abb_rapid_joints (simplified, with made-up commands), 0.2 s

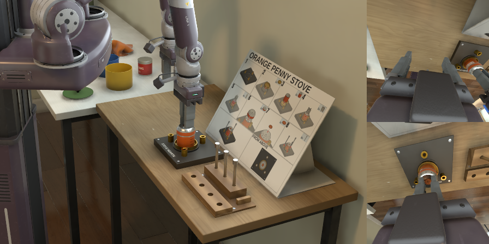R joints -34 51 24 92 0 12 8, 371 24 101, -1 0 -100, 44 -90 0, 18. L joints 10 10 70 93 0 8 16, 320 236 142, 1 0 -100, 44 -90 0, 80. Torso joints 854. Base. Camera 379 -1568 877, -1 90 -44, 100 2 1
T_ROB_R: MoveAbsJ [-34.4,51.5,24.1,92.4,0.1,12.4,8.3], v10, fine, tool0;
T_ROB_R: g_MoveTo 18.0;
T_ROB_L: MoveAbsJ [10.1,9.6,69.7,92.7,0.3,7.6,15.9], v10, fine, tool0;
T_ROB_L: g_MoveTo 80.5;
Set_torso [854.1];
Set_base [0.0,0.0,0.0];

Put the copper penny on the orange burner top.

T_ROB_R: MoveAbsJ [-34.4,51.5,24.1,92.4,0.1,12.4,8.4], v10, fine, tool0;
T_ROB_R: g_MoveTo 29.4;
Set_base [0.1,-0.1,0.0];
